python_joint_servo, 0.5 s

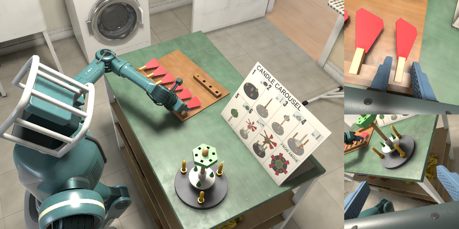R joints -29 53 67 127 -63 84 -12, 318 -363 215, 57 65 -50, 58 -75 -31, 110. L joints 79 55 -87 111 -136 80 83, 543 280 54, 58 23 -79, 37 -93 0, 31. Torso joints 341. Base. Camera 224 -644 1180, 17 61 -77, 96 -27 0
right.servo_j([-0.514, 0.920, 1.164, 2.209, -1.104, 1.459, -0.203])
right.gripper.move(0.110)
left.servo_j([1.371, 0.957, -1.516, 1.939, -2.378, 1.392, 1.442])
left.gripper.move(0.031)
torso.move(0.341)
base.move(0.000, 0.000, 0.000)

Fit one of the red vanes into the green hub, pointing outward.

left.servo_j([1.358, 0.955, -1.521, 1.935, -2.393, 1.381, 1.450])
left.gripper.move(0.000)
